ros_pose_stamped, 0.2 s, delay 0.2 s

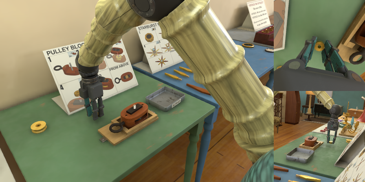R 717 -327 44, -1 0 -100, -94 33 1, 28. Camera 255 269 569, 35 -79 -50, -92 -40 -1
pose: {position: {x: 0.7168, y: -0.3274, z: 0.0442}, orientation: {x: 0.580, y: -0.815, z: -0.003, w: 0.005}}
gripper: {position: 0.0276}

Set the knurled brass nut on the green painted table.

pose: {position: {x: 0.7265, y: -0.3329, z: 0.0218}, orientation: {x: 0.544, y: -0.839, z: 0.001, w: 0.001}}
gripper: {position: 0.0007}
